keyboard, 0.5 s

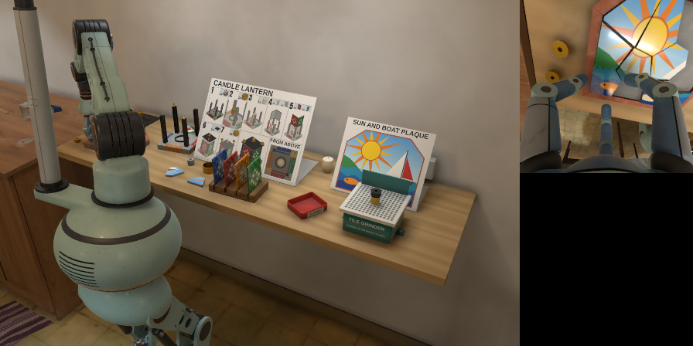R -647 795 1678, 0 100 0, 72 0 -69, 59, tips 0 -38 147, 33 19 147, -32 19 147. Base. Camera 848, -1 51 86, 100 2 0

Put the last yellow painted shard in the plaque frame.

> d76 r61 w45 q23
